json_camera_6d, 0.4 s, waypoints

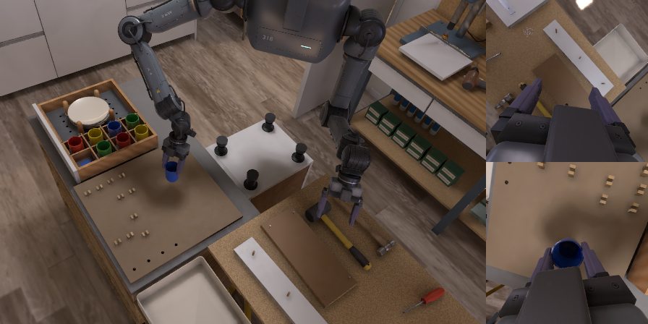R -281 22 1619, -25 81 53, -89 -41 20, 55. L 294 174 1301, -21 91 36, -97 -24 5, 94. Camera 1443, 11 -62 -78
{"right": {"position": [-0.281, 0.022, 1.619], "rotation": [-0.382, 0.419, -0.824, -0.889, -0.410, 0.203], "gripper": 0.055}, "left": {"position": [0.294, 0.174, 1.301], "rotation": [-0.133, 0.340, -0.931, -0.968, -0.245, 0.049], "gripper": 0.094}}

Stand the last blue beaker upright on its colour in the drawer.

{"right": {"position": [-0.340, -0.017, 1.587], "rotation": [-0.480, 0.367, -0.797, -0.828, -0.489, 0.274], "gripper": 0.050}, "left": {"position": [0.294, 0.174, 1.301], "rotation": [-0.133, 0.340, -0.931, -0.968, -0.244, 0.049], "gripper": 0.094}}
